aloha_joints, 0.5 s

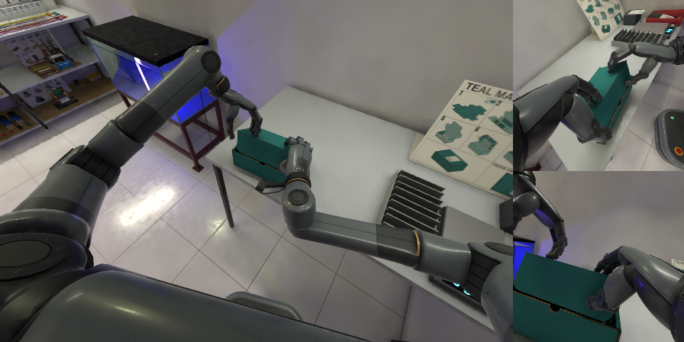R joints 43 40 -82 112 -35 -75 125, 550 26 920, 66 33 -67, 75 -25 62, 50, tips 17 13 123, 27 80 125, 6 80 125, -16 82 121. L joints 43 48 -25 96 88 -87 -6, 573 164 959, -35 -9 -93, -58 80 14, 60, tips 17 -8 123, 27 -85 125, 6 -85 124, -16 -85 121. Torso joints 631. Base. Camera 123 17 1378, 59 14 -79, 23 -97 0
[0.750, 0.846, -0.445, 1.673, 1.533, -1.520, -0.108, 0.62, 0.017, -0.008, 0.123, 0.027, -0.085, 0.125, 0.006, -0.085, 0.124, -0.016, -0.085, 0.121, 0.750, 0.702, -1.424, 1.953, -0.616, -1.317, 2.182, 0.52, 0.017, 0.013, 0.123, 0.027, 0.080, 0.125, 0.006, 0.080, 0.125, -0.016, 0.082, 0.121, 0.631, 0.000, 0.000, 0.000]

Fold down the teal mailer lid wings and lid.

[0.701, 0.857, -0.442, 1.706, 1.524, -1.498, -0.117, 0.62, 0.017, -0.009, 0.123, 0.027, -0.084, 0.125, 0.006, -0.084, 0.124, -0.016, -0.085, 0.121, 0.730, 0.676, -1.456, 1.907, -0.693, -1.334, 2.210, 0.59, 0.017, 0.010, 0.123, 0.027, 0.082, 0.125, 0.006, 0.083, 0.125, -0.016, 0.082, 0.121, 0.631, 0.000, 0.000, 0.000]
